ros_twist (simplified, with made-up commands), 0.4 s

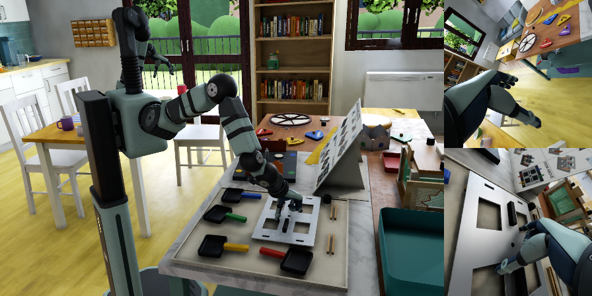R 327 -576 873, 0 0 -100, 100 -2 0, 60, tips 12 -10 103, 13 89 104, 5 37 62, -8 34 55. L 346 422 1201, 0 0 -100, -100 0 0, 81, tips 13 10 103, 18 -89 104, 3 -89 105, -11 -90 102. Base. Camera -368 -1379 1518, 46 81 -36, 86 -51 -5

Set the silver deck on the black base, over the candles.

right_twist: {linear: {x: 0.000, y: -0.001, z: -0.005}, angular: {x: 0.00, y: 0.00, z: 0.00}}
right_gripper: {position: 0.054}
right_thumb: {thumb_x: 0.000, thumb_y: 0.011, thumb_z: 0.002}
right_index: {index_x: -0.001, index_y: -0.012, index_z: 0.002}
right_middle: {middle_x: 0.000, middle_y: 0.000, middle_z: 0.000}
right_ring: {ring_x: 0.000, ring_y: 0.000, ring_z: 0.000}
left_twist: {linear: {x: 0.000, y: 0.000, z: 0.000}, angular: {x: 0.00, y: 0.00, z: 0.00}}
left_gripper: {position: 0.081}
left_thumb: {thumb_x: 0.000, thumb_y: 0.000, thumb_z: 0.000}
left_index: {index_x: 0.000, index_y: 0.000, index_z: 0.000}
left_middle: {middle_x: 0.000, middle_y: 0.000, middle_z: 0.000}
left_ring: {ring_x: 0.000, ring_y: 0.000, ring_z: 0.000}
cmd_vel: {linear: {x: 0.000, y: 0.000}, angular: {z: 0.000}}
